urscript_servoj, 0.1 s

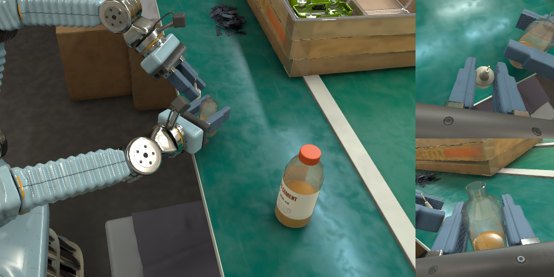R joints -15 13 4 100 107 17 50, 633 -20 828, 78 62 -8, 63 -78 -1, 43. L joints -29 15 -5 76 -6 48 166, 605 50 827, 64 -42 -65, -55 -83 0, 24. Torso joints 140. Camera 450 -718 1435, 17 70 -69, 98 -20 4
servoj([-0.2647, 0.2300, 0.0682, 1.7403, 1.8745, 0.2894, 0.8749]) # right
rq_move(138) # right
servoj([-0.5126, 0.2680, -0.0938, 1.3327, -0.1099, 0.8300, 2.8970]) # left
rq_move(189) # left
set_torso([0.140])

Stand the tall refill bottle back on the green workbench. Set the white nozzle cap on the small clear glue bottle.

servoj([-0.2942, 0.1073, 0.0818, 1.9246, 1.9667, 0.3137, 0.7827]) # right
rq_move(174) # right
servoj([-0.5108, 0.1006, -0.0756, 1.5397, -0.0791, 0.8103, 2.8351]) # left
rq_move(205) # left
